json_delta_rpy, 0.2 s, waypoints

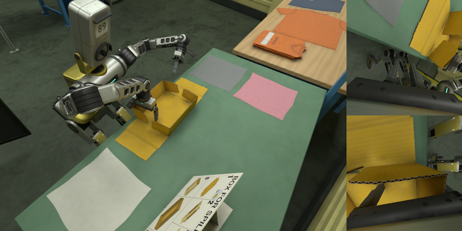R 308 3 834, 2 1 -100, -100 4 -2, 110. L 282 395 838, 8 -71 -70, 8 -70 71, 29. Base. Camera 729 -552 1622, -28 59 -76, 89 45 2

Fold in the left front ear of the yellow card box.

{"right": {"position": {"x": -10.7, "y": -0.9, "z": -10.0}, "rotation": {"roll": -0.1, "pitch": 2.3, "yaw": 0.1}}, "left": {"position": {"x": -0.4, "y": 0.2, "z": -0.3}, "rotation": {"roll": 0.2, "pitch": 0.3, "yaw": 0.7}}, "base": {"forward": -0.1, "left": 0.0, "turn_left": 0.0}}
